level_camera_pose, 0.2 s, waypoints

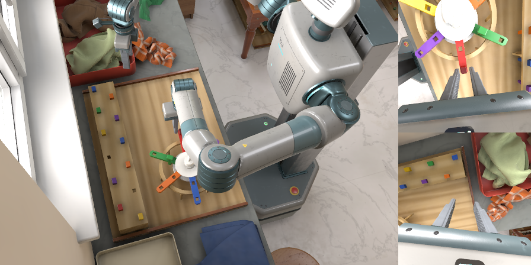R -175 1242 942, 0 100 0, 7 0 100, 52. L 30 1332 704, 0 100 0, -97 0 -23, 28. Base. Camera 1465, 7 89 46, 100 -7 0
R456811485500600500507500600052 L508833426500600500403500477028 B500500500

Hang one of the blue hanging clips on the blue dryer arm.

R456810485500600500507500600052 L484829422500600500403500477028
